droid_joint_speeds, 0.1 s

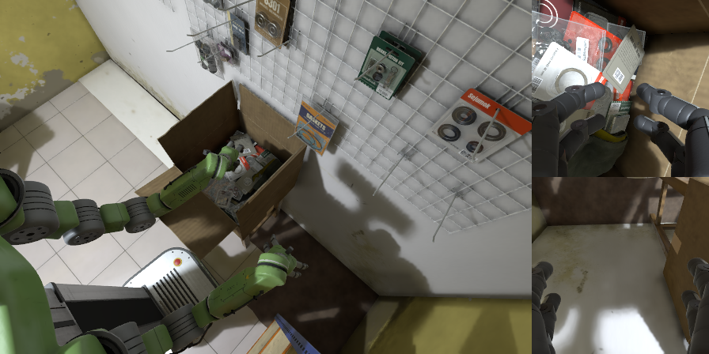R joints 11 -24 70 74 142 125 32, 522 -256 898, 34 3 -94, -10 99 0, 126, tips 18 -74 147, 18 74 147, -18 74 147, -18 -74 147. L joints -13 12 17 84 124 102 3, 646 176 851, 52 30 -80, 73 33 60, 30, tips 19 23 146, 18 -23 146, -18 -23 147, -18 23 146. Torso joints 674. Camera 369 -281 1913, 27 26 -93, 75 -66 3

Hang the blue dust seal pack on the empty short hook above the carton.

[0.00, 0.00, 0.00, 0.00, 0.00, 0.00, 0.00, 0.00, 0.000, 0.000, 0.000, 0.000, 0.000, 0.000, 0.000, 0.000, 0.000, 0.000, 0.000, 0.000, 0.00, 0.18, -0.29, -0.35, 0.11, -0.51, 0.70, 0.76, 0.000, 0.000, 0.000, 0.000, 0.000, 0.000, 0.000, 0.000, 0.000, 0.000, 0.000, 0.000, 0.000]
